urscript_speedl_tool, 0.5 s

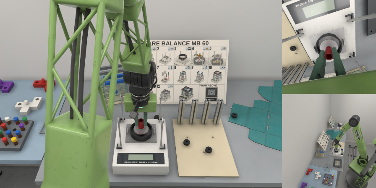R -9 705 668, 0 100 0, -100 0 2, 21. Base. Camera 814, -1 64 77, 100 1 0

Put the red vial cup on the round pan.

speedl(in_tool([0.000, 0.000, 0.000, 0.00, 0.00, 0.00]), a=5)
rq_move(179)
set_base([0.000, 0.000, 0.000])
